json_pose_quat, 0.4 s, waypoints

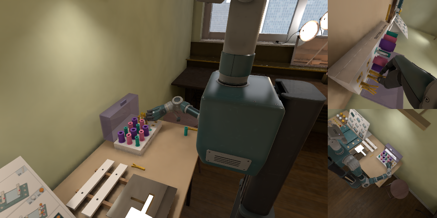R 505 -384 91, 93 -4 -37, 4 100 1, 0, tips 15 37 125, 16 57 126, 7 44 67, -10 42 59, -21 41 53. Base. Camera 66 455 687, 31 -81 -49, -94 -35 -1
{"arm": {"position": [0.505, -0.384, 0.091], "rotation": [0.563, 0.020, 0.826, -0.008], "gripper": 0.000, "thumb": [0.015, 0.037, 0.125], "index": [0.016, 0.057, 0.126], "middle": [0.007, 0.044, 0.067], "ring": [-0.010, 0.042, 0.059], "little": [-0.021, 0.041, 0.053]}, "base": [0.000, 0.000, 0.000]}

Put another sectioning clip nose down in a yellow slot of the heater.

{"arm": {"position": [0.506, -0.384, 0.084], "rotation": [0.568, 0.024, 0.822, -0.013], "thumb": [0.016, 0.043, 0.123], "index": [0.017, 0.050, 0.124], "little": [-0.021, 0.040, 0.053]}}
